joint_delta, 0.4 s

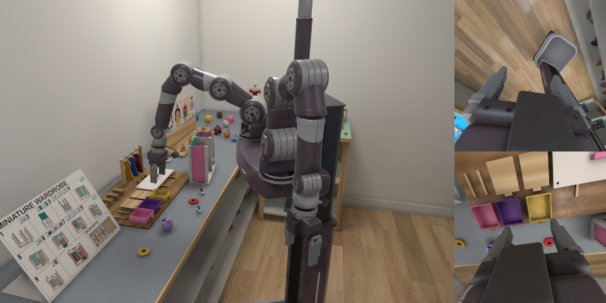R joints 17 55 4 102 0 12 6, 470 -315 148, 11 -3 -99, -39 -92 -1, 81. L joints 95 -2 55 125 1 3 -77, 45 375 206, 0 -1 -100, 33 -94 1, 94. Torso joints 848. Base. Camera 388 1180 867, -15 -91 -38, -99 16 -1

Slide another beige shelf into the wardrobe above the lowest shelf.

R446658465297457573602500 L501500500500499500500500 B500500500
